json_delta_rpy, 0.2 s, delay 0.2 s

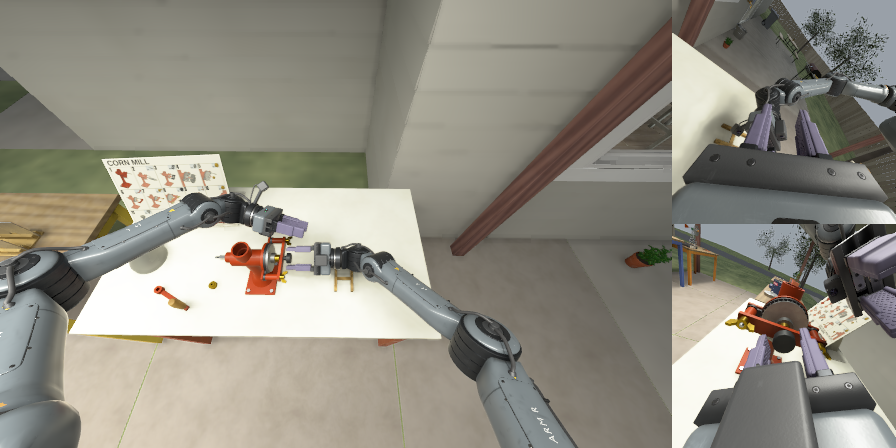R 466 211 189, -22 98 0, 83 18 53, 44. L 521 181 286, -1 -99 -15, -80 -8 59, 35. Base. Camera 227 15 831, 52 12 -85, 22 -98 0

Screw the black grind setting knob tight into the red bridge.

{"right": {"rotation": {"roll": 5.1, "pitch": -21.3, "yaw": -1.3}}}
